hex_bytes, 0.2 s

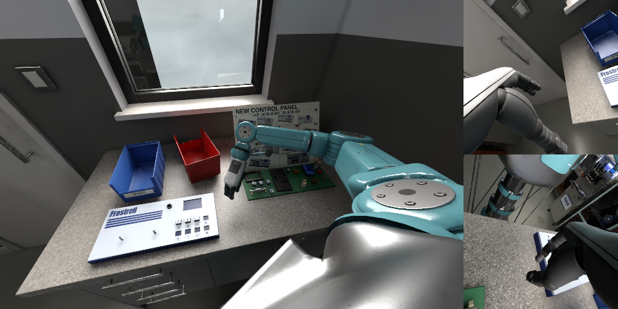R 11 480 336, 0 100 0, -50 0 -87, 11, tips 15 28 125, 15 65 125, 6 44 74. L -485 213 29, 0 100 0, 60 0 -80, 96, tips 15 12 123, 21 -106 124, 4 -106 125. Base. Head -37 41. Camera 565, 0 66 75, 100 0 0

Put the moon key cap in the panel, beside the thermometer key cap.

9835E47FC80B7F9B75E22800800800800800800800800800800800800800800800000800800800800800800800800800800800800800800
